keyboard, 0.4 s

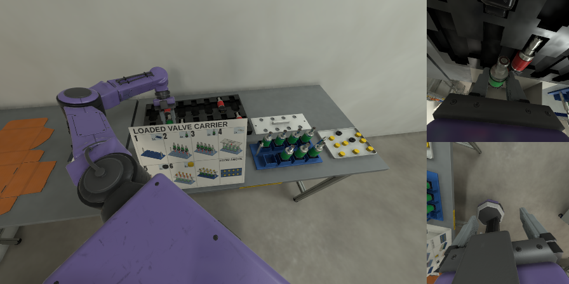R 583 336 -7, 0 100 0, 55 0 -84, 94. L -222 576 506, 11 84 -53, 98 -1 20, 37. Base. Head 38 56. Camera 668, 0 83 56, 100 0 0

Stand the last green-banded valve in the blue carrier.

L> d87 r67 s11 i22 q6 j4 x10
